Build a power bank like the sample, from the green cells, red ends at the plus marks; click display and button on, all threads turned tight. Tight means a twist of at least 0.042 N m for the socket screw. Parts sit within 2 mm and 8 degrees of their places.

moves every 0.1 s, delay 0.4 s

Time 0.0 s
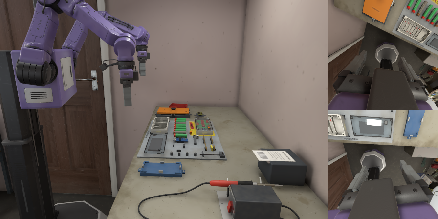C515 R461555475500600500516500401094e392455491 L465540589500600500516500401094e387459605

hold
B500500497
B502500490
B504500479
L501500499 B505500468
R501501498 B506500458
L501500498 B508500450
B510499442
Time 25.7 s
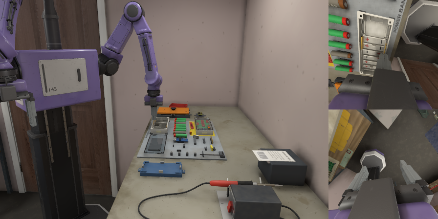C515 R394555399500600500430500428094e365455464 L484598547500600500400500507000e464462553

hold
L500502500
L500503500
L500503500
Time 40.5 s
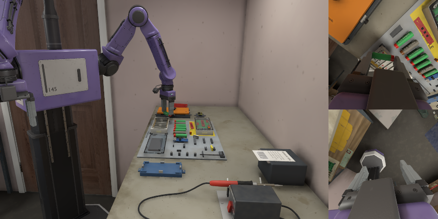C515 R394555399500600500430500428094e365455464 L500593567500600500566500425063e467465543

L491514498500470500500
L495515499500484500500
L497514500500493500500
L499510500
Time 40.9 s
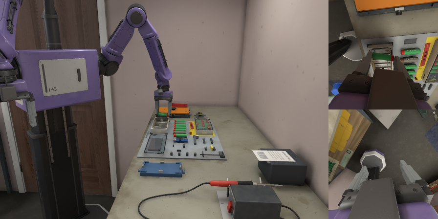C515 R393555399500600500430500428094e365455464 L495594566500600500597500478063e466466537

L500507500
hold
L500501500
hold
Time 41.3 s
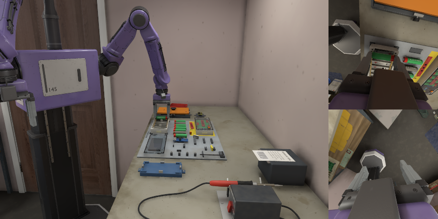C515 R394555399500600500430500428094e365455464 L494600565500600500600500492063e470469539

hold
L500500500500500500510
hold
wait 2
L501496500
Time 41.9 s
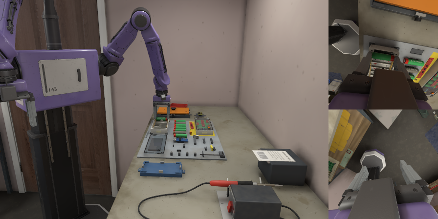C515 R394555399500600500430500428094e365455464 L494601565500600500600500492063e470469540

L503488500
L512485498
L527488495
L542495493
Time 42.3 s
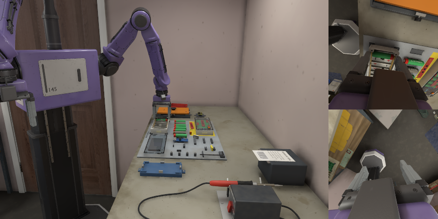C515 R394555399500600500430500428094e365455464 L494601565500600500600500492073e470469539

L554499491
L554503491
L544506493
L529509496
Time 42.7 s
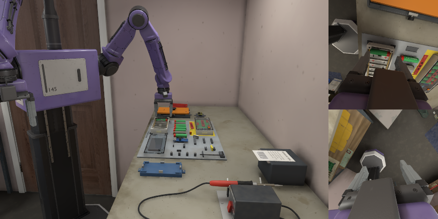C515 R393555399500600500430500428094e365455464 L500596564500600500600500492073e469470534

L514512498
L505511499
L501507500
hold
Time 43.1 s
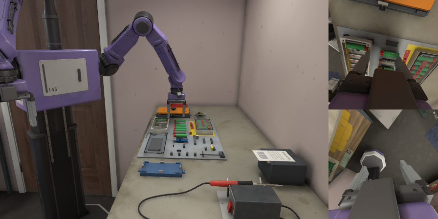C515 R394555399500600500430500428094e365455464 L517597562499600500600501492073e476478531

hold
hold
L500503500
L500507500e504505500
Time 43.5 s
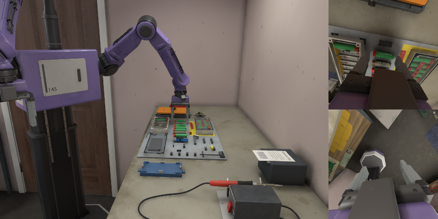C515 R394555399500600500430500428094e365455464 L520601561500600500600500492073e478480532

L500508500e504506499
L500506500e503504499
Le501502499
hold
L499500500
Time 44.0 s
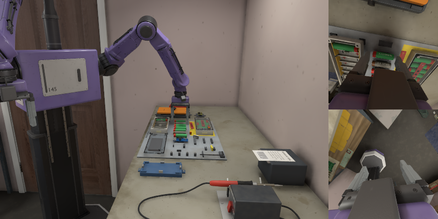C515 R393555399500600500430500428094e365455464 L520602561500600500600500492073e479481532

L499500500500500500494
L500500500
L500500500500500500494
hold
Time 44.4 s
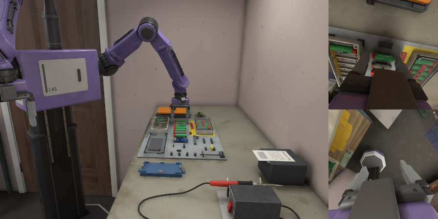C515 R393555399500600500430500428094e365455464 L520603561500600500600500492073e479482531

L500500500500500500494
hold
L500500500500500500494
hold
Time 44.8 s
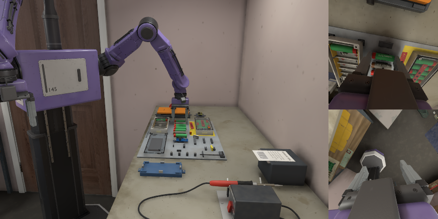C515 R393555399500600500430500428094e365455464 L520603561500600500600500492064e479481531

hold
L499491500500503500500
L498483500500507500500
L494476500500520500500
L490476500500533500500
L486480499500545500500
L485486499500551500500
L484492499500554500500e488483517
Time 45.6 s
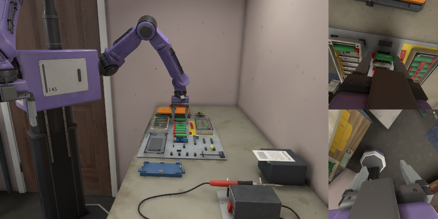C515 R394555399500600500430500428094e365455464 L519599561500600500599500483064e476478531

L484496499500555501500
L484498499500555501500
L484498499500555500500
L484499500500555500500
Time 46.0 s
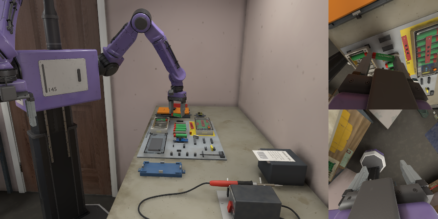C515 R393555399500600500430500428094e365455464 L514593561501600500572500431064e471470537

L483500500500555500500
L484500499500555501500
L484500499500555501500
L484500499500555501500
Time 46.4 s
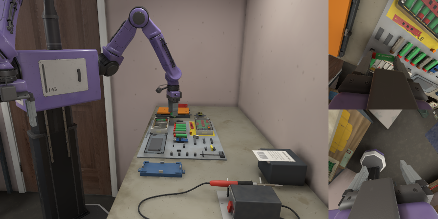C515 R394555399500600500430500428094e365455464 L508592561500600500512500401064e467466545

L484500499500555500500
L484500499500554500500
L484500499500554500500
L484502499500553500500
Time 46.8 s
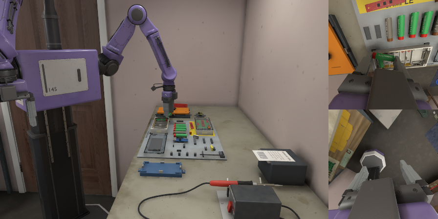C515 R394555399500600500430500428094e365455464 L502592561500600500446500416064e465463553

L486504499500550500500
L488510499500539500500
L492515500500526500500
L495517500500514500500
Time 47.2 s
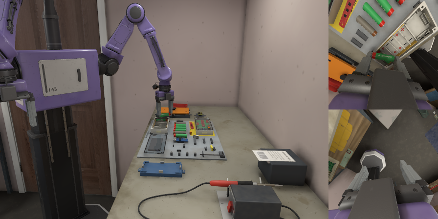C515 R393555399500600500430500428094e365455464 L497593560500600500405500468064e462461561

L499515500
L500511500
L500507500
hold
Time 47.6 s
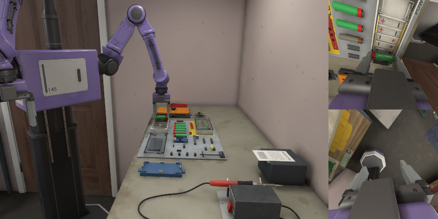C515 R393555399500600500430500428094e365455464 L493597560500600500400500506064e464464564

hold
hold
L500500500500500500510
hold
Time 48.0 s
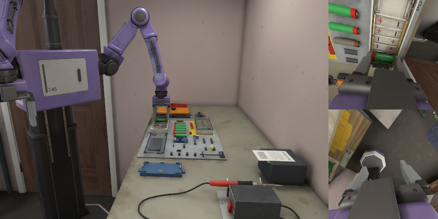C515 R394555399500600500430500428094e365455464 L493600560500600500400500508064e467466564

hold
hold
L500499500
L501493499
L503487498
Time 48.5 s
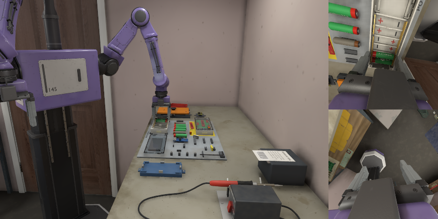C515 R394555399500600500430500428094e365455464 L493601560500600500400500508074e467466564

L512486492
L521489486
L534495478e511506488
L543498472e518511484
L546500470
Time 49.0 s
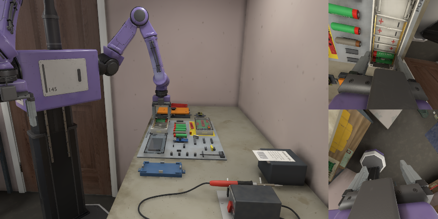C515 R394555399500600500430500428094e365455464 L494598560500600500400500508074e465464564

L543501472
L533505478
L523510485
L513513492
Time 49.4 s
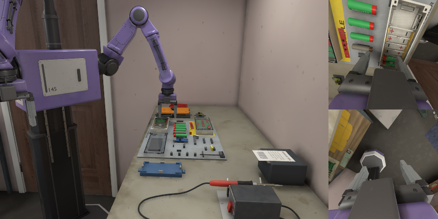C515 R393555399500600500430500428094e365455464 L506596552500600500400500508074e470467559

L506513497
L502508499
hold
hold
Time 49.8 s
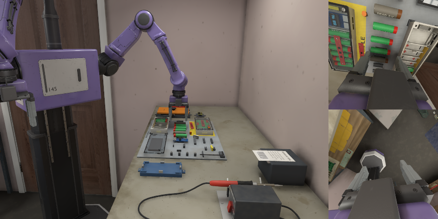C515 R393555399500600500430500428094e365455464 L518598544500600500400500508074e476472556

L499500500
hold
hold
L500503500
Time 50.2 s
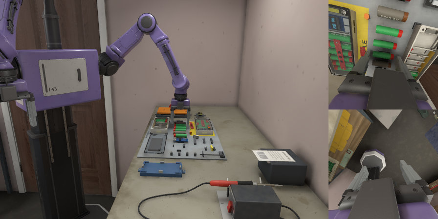C515 R394555399500600500430500428094e365455464 L519601544500600500400500508074e477474555

L499506500
L499507500
L500506500
hold
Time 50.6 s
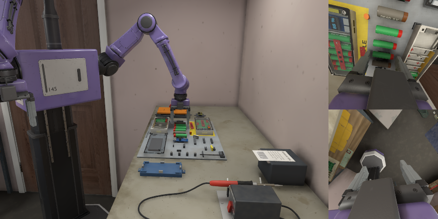C515 R394555399500600500430500428094e365455464 L519601544500600500400500508074e477474555

hold
hold
L499500500500500500494
hold
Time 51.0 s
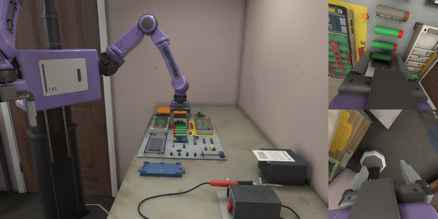C515 R394555399500600500430500428094e365455464 L519603544500600500400500508074e479475555

L500500500500500500494
hold
L500499500500500500494
hold
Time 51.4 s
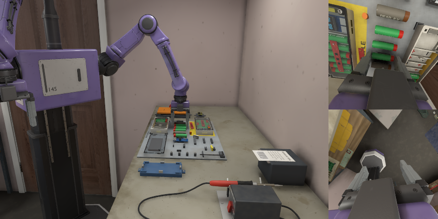C515 R393555399500600500430500428094e365455464 L518603544500600500400500508068e479475555

L500500500500500500494
L500500500
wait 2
L499491501
L497481502
L488474505
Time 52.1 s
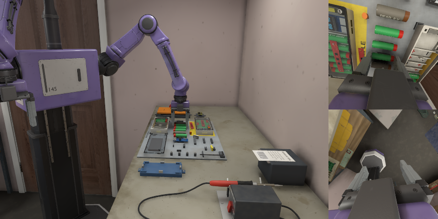C515 R394555399500600500430500428094e365455464 L519603544500600500400500508064e479475555

L476473509
L462481515
L452490520
L450497521
L454501519
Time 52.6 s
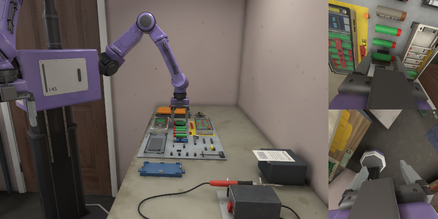C515 R394555399500600500430500428094e365455464 L516597545500600500400500508064e473469557

L467508513
L479515508
L491517504
L497515502
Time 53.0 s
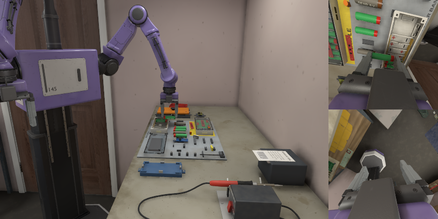C515 R393555399500600500430500428094e365455464 L500593551501600500400501507064e464462560

L500510501
L500507500
hold
hold
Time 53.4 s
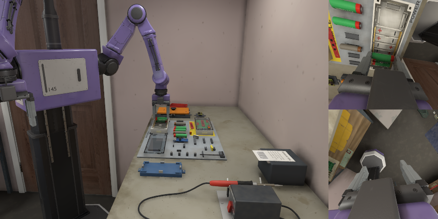C515 R393555399500600500430500428094e365455464 L493598554500600500400500508064e466464560

hold
L500500500500500500510
hold
L500499500
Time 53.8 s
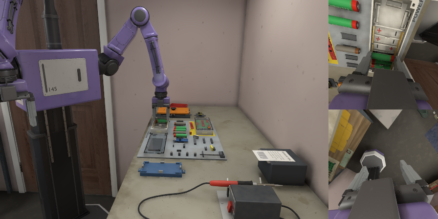C515 R393555399500600500430500428094e365455464 L493600554500600500400500508064e468466559

L501492499
L503486497
L512485490
L522490483
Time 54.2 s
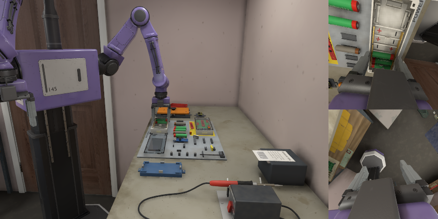C515 R394555399500600500430500428094e365455464 L493601554500600500400500508074e468466559

L534495474
L542499468
L545500465
L543501466
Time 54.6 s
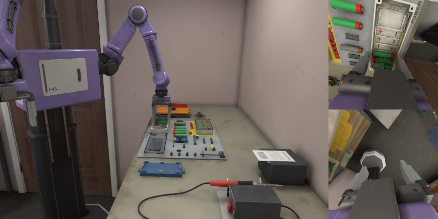C515 R393555399500600500430500428094e365455464 L495596552500600500400500508074e466464559

L534505473
L524510481
L513513491
L505513496
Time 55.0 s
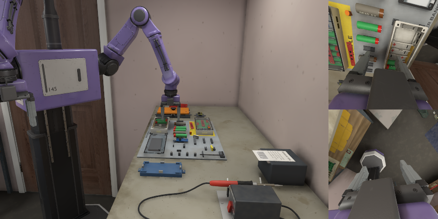C515 R394555399500600500430500428094e365455464 L510596541500600500400500508074e472468553

L501509499
hold
hold
hold
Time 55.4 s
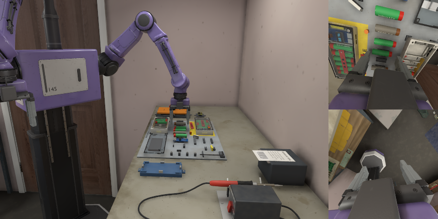C515 R394555399500600500430500428094e365455464 L518599535500600500400500508074e477473550

L500503501
L500506501
L500507500
L500506500
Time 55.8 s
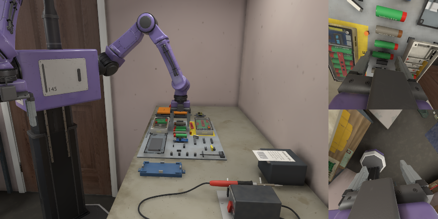C515 R393555399500600500430500428094e365455464 L518601535500600500400500508074e477474550

hold
hold
hold
L500500500500500500494
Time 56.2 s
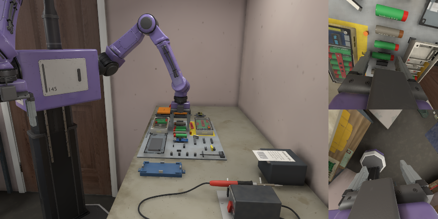C515 R394555399500600500430500428094e365455464 L518603535500600500400500508074e479475550

hold
L500500500500500500494
hold
L500500500500500500494
hold
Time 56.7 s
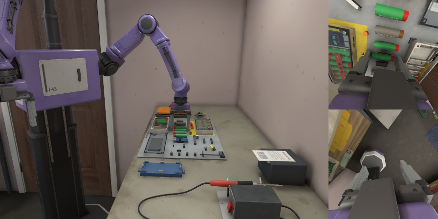C515 R393555399500600500430500428094e365455464 L518603535500600500400500508068e479476550

L500500500500500500494
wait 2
L499490500
L497481502
L488473506
L477473512
L462480520
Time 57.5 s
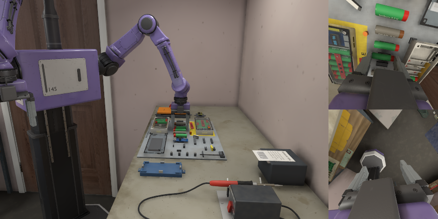C515 R394555399500600500430500428094e365455464 L518603535500600500400500508064e479475550

L453490526
L450497527
L454501525
L466508518
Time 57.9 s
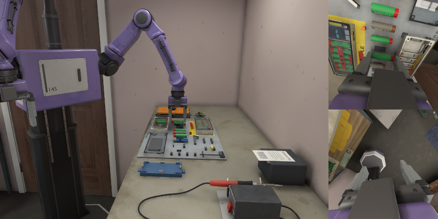C515 R394555399500600500430500428094e365455464 L511594539501600500400501508064e470467554

L478515512
L490518505
L496516502
L499511500
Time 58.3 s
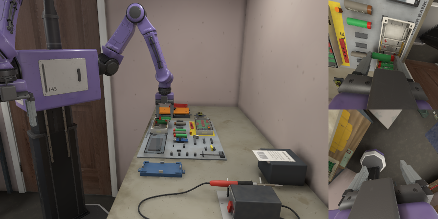C515 R393555399500600500430500428094e365455464 L495594548500600500400501508064e463462557

L500506500
L500503500
L500501500
hold
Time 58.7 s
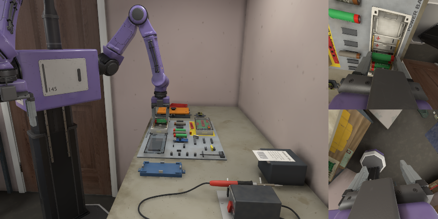C515 R394555399500600500430500428094e365455464 L493600549500600500400500508064e468465556

hold
L500500500500500500510
L500500500500500500509
hold
hold
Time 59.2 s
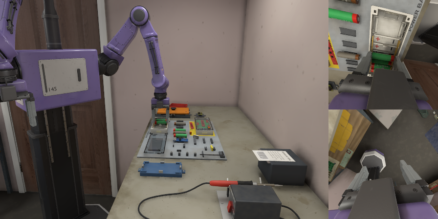C515 R394555399500600500430500428094e365455464 L493601549500600500400500508064e468465556

L500496500
L501488498
L507485493
L517487484
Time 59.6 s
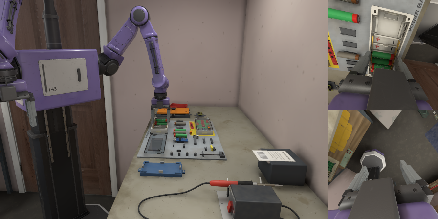C515 R393555399500600500430500428094e365455464 L493601549500600500400500508073e468465556

L528492474e504504487
L537497465e512510481
L542499461500500500503e516514479
L542500460e518516480
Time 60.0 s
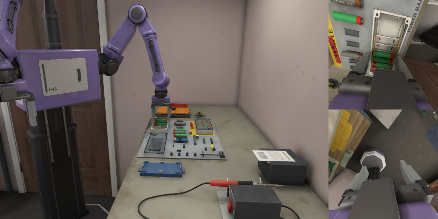C515 R393555399500600500430500428094e365455464 L495596547500600500400500508073e466463556

L536503465e517517482
L528508473e516517485
L518512484
L509514492
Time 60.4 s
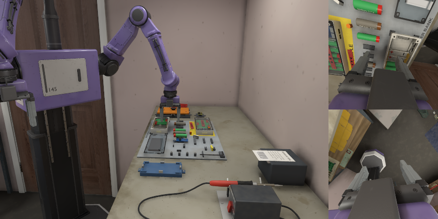C515 R394555399500600500430500428094e365455464 L509596534500600501400500508076e470467549

L503512497
hold
hold
hold
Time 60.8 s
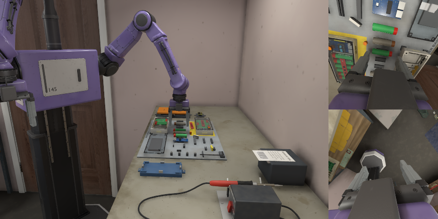C515 R394555399500600500430500428094e365455464 L517599526500600500400500508076e476473544

L500503501
L500507501
L500508501
L500506500
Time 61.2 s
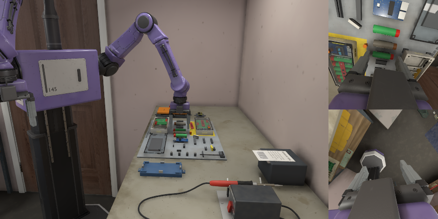C515 R393555399500600500430500428094e365455464 L517601526500600500400500508076e477474544

hold
hold
hold
L500500500500500500494
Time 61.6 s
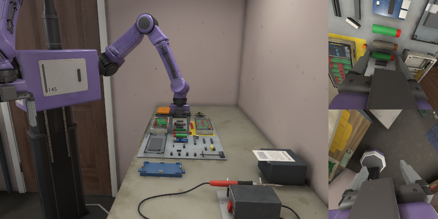C515 R394555399500600500430500428094e365455464 L517603527500600500400500508076e478476543

hold
L500500500500500500494
hold
L500500500500500500494
hold
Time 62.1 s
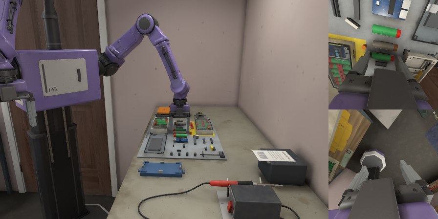C515 R393555399500600500430500428094e365455464 L517603526500600500400500508070e478476543

L500500500500500500494
hold
hold
L499491500500498500500
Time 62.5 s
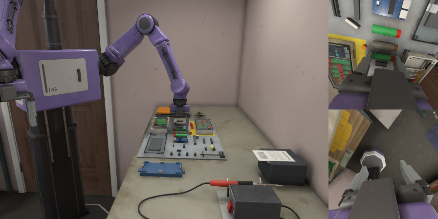C515 R393555399500600500430500428094e365455464 L517603526500600500400500508064e478476543

L498483501500493500500
L494476504500480500500
L490477507500466500500
L487481509500455500500
L485487510500449500500
L485493510500446501500
L485497510500445501500
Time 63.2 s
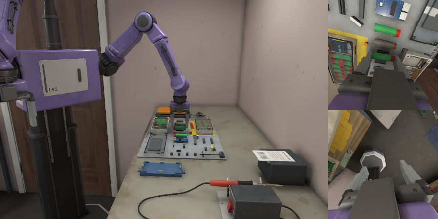C515 R394555399500600500430500428094e365455464 L516598527500600500400500493064e473471543

L485499510500445500500
L485500510500445500500
L485500511500445500500
L485500511500445500500
